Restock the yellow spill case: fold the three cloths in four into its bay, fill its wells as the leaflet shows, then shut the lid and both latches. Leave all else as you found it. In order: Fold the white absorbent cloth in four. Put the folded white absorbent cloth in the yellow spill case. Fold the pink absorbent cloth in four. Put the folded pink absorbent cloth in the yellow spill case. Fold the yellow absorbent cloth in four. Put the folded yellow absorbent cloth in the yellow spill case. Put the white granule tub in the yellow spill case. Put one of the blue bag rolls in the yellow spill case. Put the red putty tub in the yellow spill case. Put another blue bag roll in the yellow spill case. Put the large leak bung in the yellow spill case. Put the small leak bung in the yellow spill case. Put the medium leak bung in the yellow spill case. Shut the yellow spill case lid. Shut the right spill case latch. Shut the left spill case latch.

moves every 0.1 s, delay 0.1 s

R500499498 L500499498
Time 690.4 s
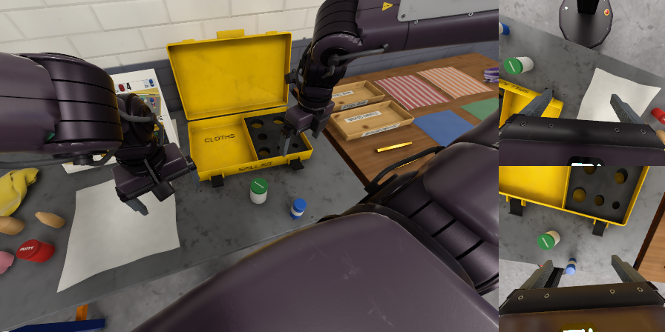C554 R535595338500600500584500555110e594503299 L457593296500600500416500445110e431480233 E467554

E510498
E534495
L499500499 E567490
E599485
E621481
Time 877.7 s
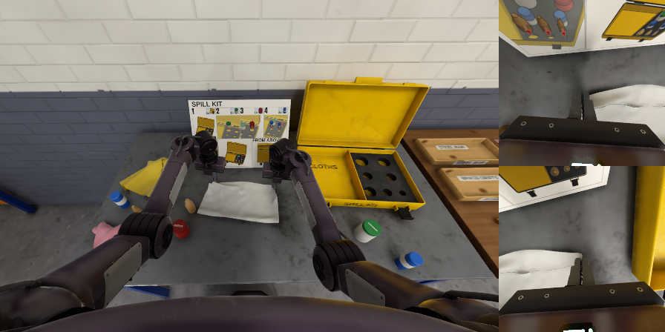C552 R526667355500600500599500489002e549611269 L462667364500600500599500484002e444603280 E500552

R501481497506498501500 L502481494505496499500e506512485
R501471497508498501500 L501471492508494498500
R501469496509498500500 L501468491509493497500
R501469497509498500500 L500469492509493497500
R501470499509497501500 L500470493509493498500
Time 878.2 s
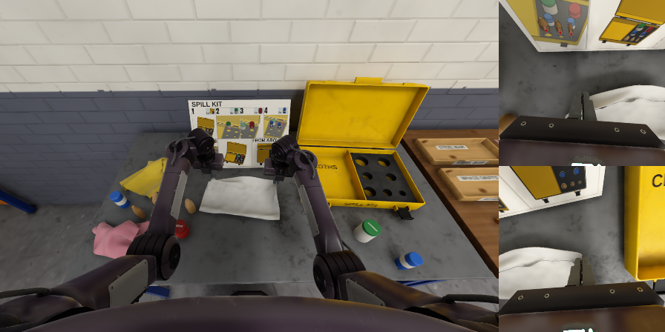C552 R527655354499599513600502492002e549614262 L462655361503599512600498494002e449611269 E500552

R501470501509497501500 L500470495509493498500
R501470500509498501500 L501470495508493498500
R501470500509498501500 L500470495508493498500
R501469500509497500500 L501469497509493497500
R501469500509497500500 L500469498509493497500
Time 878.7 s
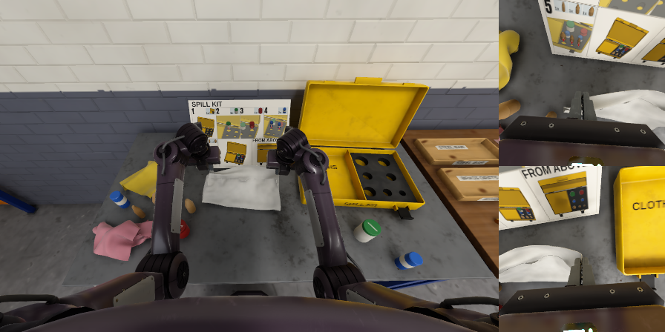C552 R527638355497595530600504497002e548616257 L462638359505595529600493506002e454614262 E500552

R500470501509498501500 L500470499508493498500e498503495
R500470502509499501500 L500470500509493498500e496503496
R501470502510499501500 L500469501510495497500e499501498
R501470502510500501500 L501470501510497497500
R501470503510501502500 L501470501510497497500
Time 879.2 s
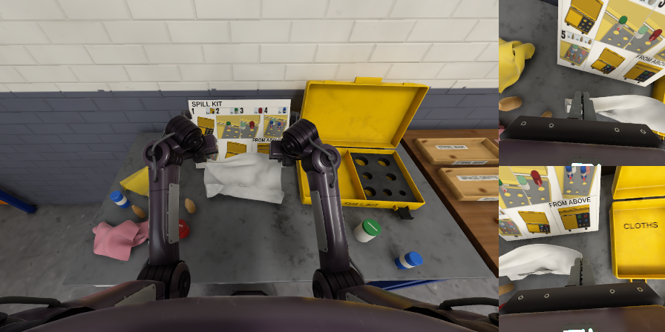C552 R528621356495588546600506501002e548617256 L462621359505588546598486516002e455615259 E500552

R501469504510501502500 L501469501510496497500
R501469504511501502500 L501469502510496496500
R500469505511501502500 L501469502510497496500
R501470506510501501500 L500470502510497497500
R500470506510500501500 L500470503510497497500
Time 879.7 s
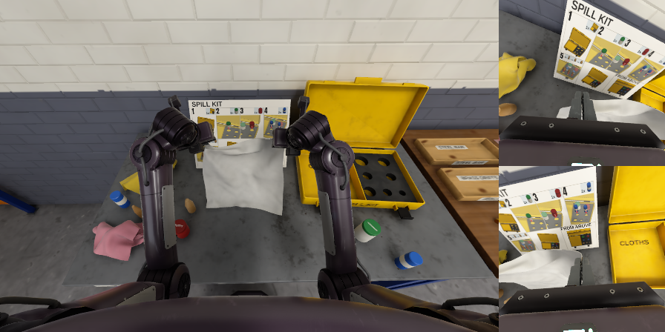C552 R528604359493577563600509500002e552616258 L463604361507578563595476519002e453615259 E500552

R500469506511500502500 L500470503511497497500
R500469507511501502500 L501469502511496496500
R501470507511501502500 L501469502510496496500
R501475506509500502500 L501475502508498497500
R501487502504500501500 L500488501504499499500
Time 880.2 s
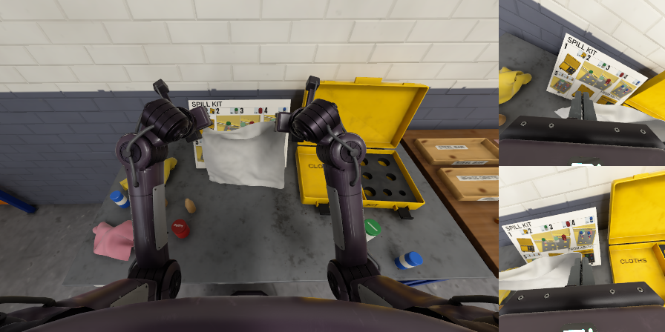C552 R528588363492563577599512501002e558614263 L463588363507564577592467520002e448615261 E500552

hold
hold
hold
L500499498
hold
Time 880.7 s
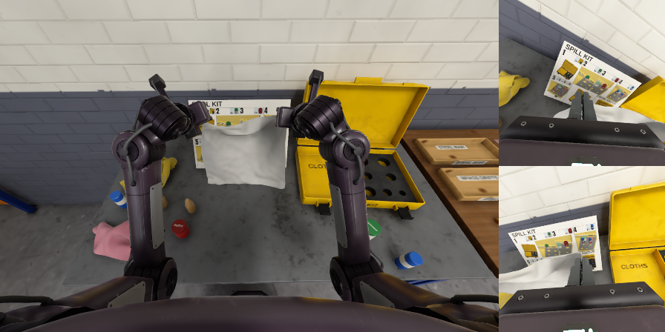C552 R528587364492562578599512501002e558614263 L463587363507562578592466519002e447615261 E500552

R499500499
R499500499 L500499499
hold
R500499498
hold
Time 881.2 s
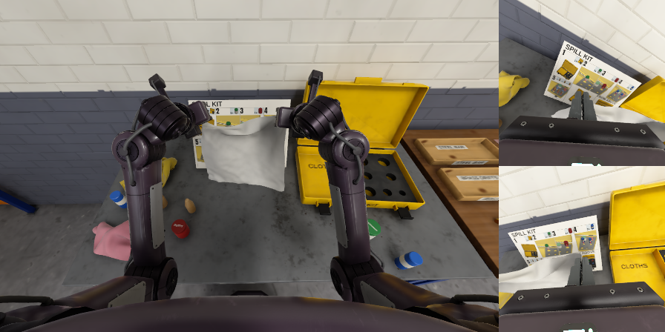C552 R528587364492562578599512501002e558614263 L463587363507562578592466519002e447615261 E500552

hold
hold
hold
hold
hold
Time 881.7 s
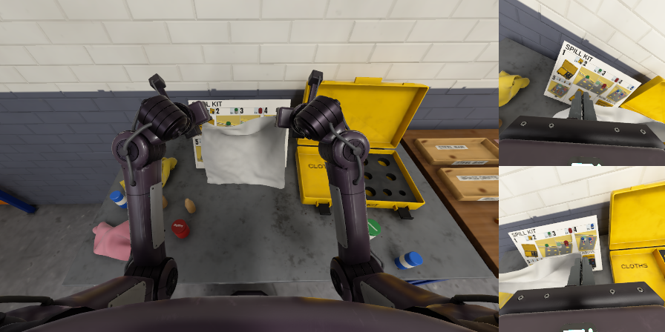C552 R528587364492562578599512501002e558614263 L463586363507562578592466519002e447615261 E500552

hold
hold
hold
hold
hold
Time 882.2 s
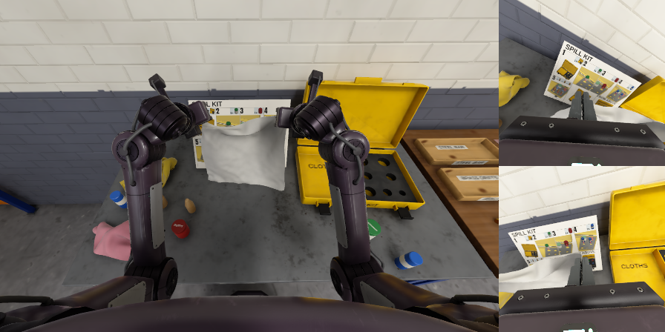C552 R528587364492562578599512501002e558614263 L463587363507562578592466519002e447615261 E500552

hold
hold
hold
hold
hold
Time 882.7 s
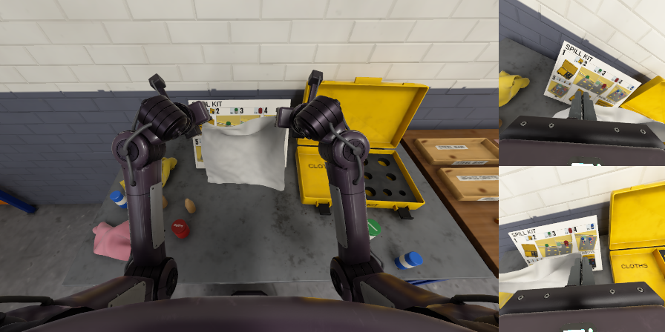C552 R528587364492562578599512501002e558614263 L463587363507562578592466519002e447615261 E500552

hold
hold
hold
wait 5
R502503498499499499500 L498503498
R503508498499498497500 L497508498499500500500
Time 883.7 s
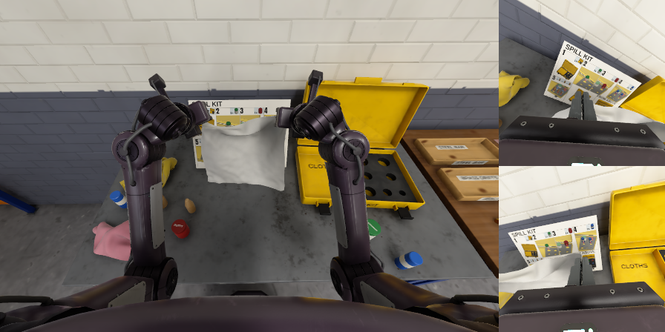C552 R528587364492562578599512501002e558614263 L463587363507562578592466519002e446615261 E500552

R503510497499497497500 L496510497498500500500
R503510497498497497500 L497510497497500500500
R502511496498497497500 L498511496
R502512496498497497500 L499512495498500500500
R501513492496497497500 L499513492496501501500
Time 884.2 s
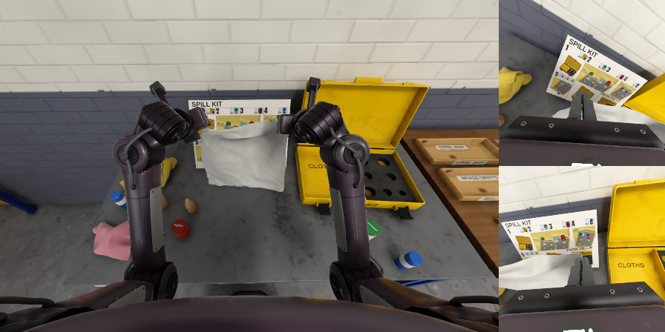C552 R529593363492565575600506506002e558616259 L461593362507565576592467521002e446616258 E500552

R500515487494497497500 L500515487494501501500
R500516481494497496500e486503491 L500517481493501502500
R500517475493497496500 L500517476493501502500
R501518471493497496500 L501517471493500502500
R500519469493497496500 L500518469493500502500
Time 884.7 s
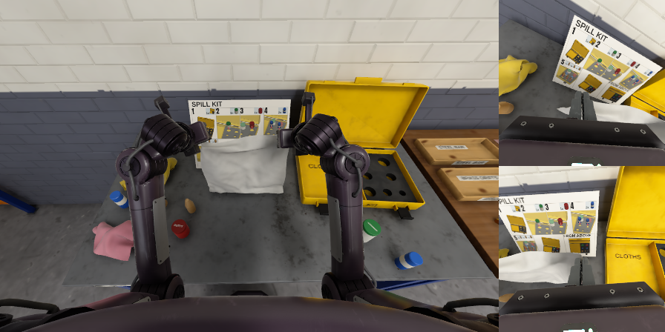C552 R530602353492574567599500512002e549618251 L461602353506574567593472523002e453618249 E500552

R500519470493498495500 L500519470493501502500
R500518472493498496500 L500519471493501502500e501504477
R501518474494497497500 L501518474494500501500e492504476
R500518475495497497500 L500518475495500501500e491503477
R500518475496498497500 L500518475495500501500
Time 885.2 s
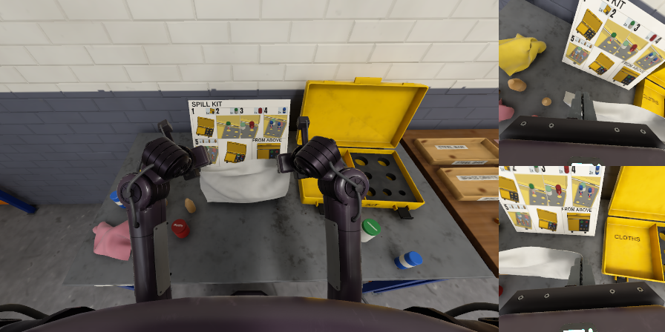C552 R530613338495582558598495517002e548621239 L462613338504581558594477525002e453621235 E500552

R500518475496498498500 L500517475496500501500
R500518475496498498500 L501517475496500501500
R500517475496498498500 L501518475496500501500
R500518475496498498500 L501518476496500501500
R500518475496498498500 L500518476496500501500
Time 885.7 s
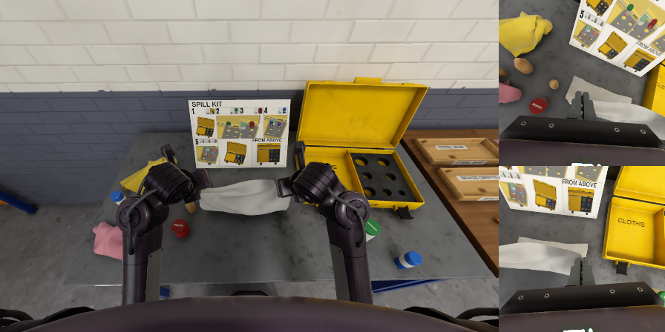C552 R530623325496586551598492521002e554621226 L462623325502586552595481527002e448621222 E500552

R500518475496498498500 L500518475496500501500e492497479
R500518475496497498500 L500518475496501501500e491496479
R501518475496497497500 L500518475496501501500e486495479
R501518475496498497500 L500518474496500501500
R500518475496498498500 L500518475496500501500
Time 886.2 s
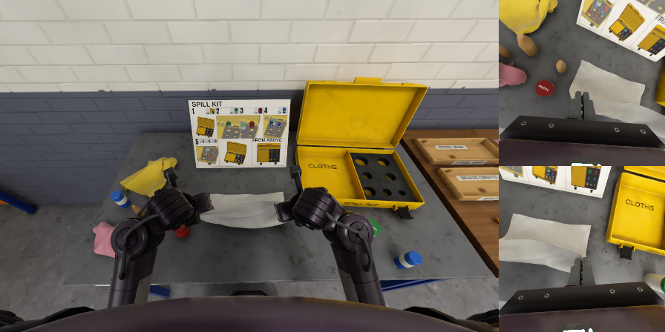C552 R530633312499589545596489525002e564619215 L462633311501589545595485527002e439618210 E500552

R500517477496498498500 L500517477496500501500
R500511485 L501511485497500501500
hold
hold
hold
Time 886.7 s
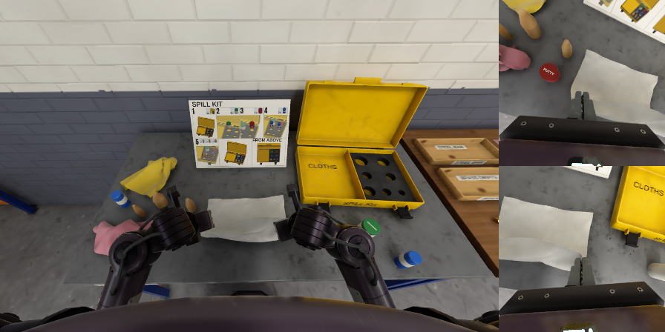C552 R530639305500591541595488528002e570617212 L462639304499591541595488528002e432616206 E500552

hold
hold
hold
L499500499
hold
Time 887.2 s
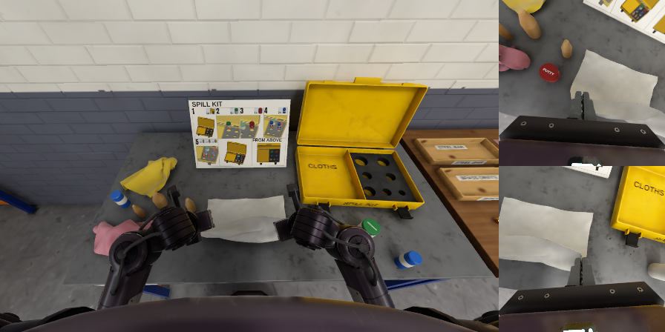C552 R530639305500591541595488528002e570617212 L462639304499591541595488528002e433616206 E500552

hold
hold
hold
R501501509498501500500 L500501508499502500500
R501502519497502501500 L501502517497504501500
R500503523496503501500 L501503521496504502500
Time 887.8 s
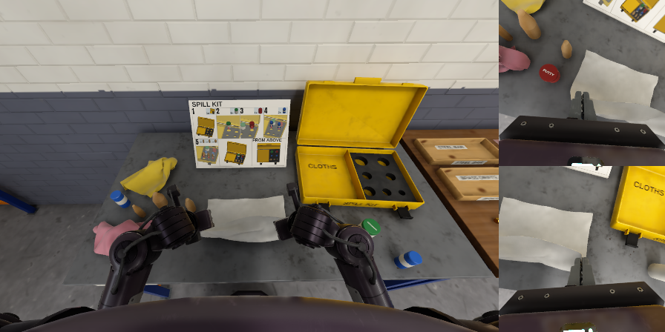C552 R530640308500592539596489527002e563619215 L462640307500592539596489526002e440618210 E500552

R501504523496503501500e474505521 L501504520496504502500
R501506521497503501500e479504521 L501506518496505502500
R500506519497503501500e486503521 L501506517496505502500
R501507519497503501500e490502522 L501507517497504502500
R501508519496503501500e491501523 L501508518497504501500
